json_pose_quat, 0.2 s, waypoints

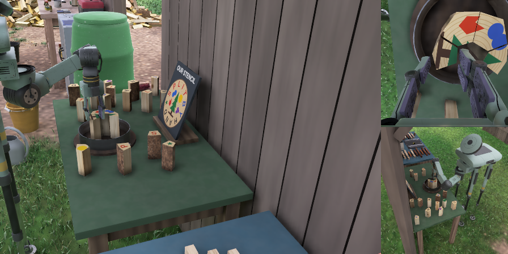R 485 -172 137, 1 0 -100, 99 11 1, 47. Base. Camera 231 -1570 775, 40 80 -44, 90 -43 4
{"arm": {"position": [0.485, -0.172, 0.137], "rotation": [0.004, 0.668, 0.744, 0.001], "gripper": 0.047}, "base": [0.000, 0.000, 0.000]}

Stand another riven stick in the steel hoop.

{"arm": {"position": [0.440, -0.266, 0.164], "rotation": [-0.001, 0.614, 0.789, -0.002], "gripper": 0.058}}
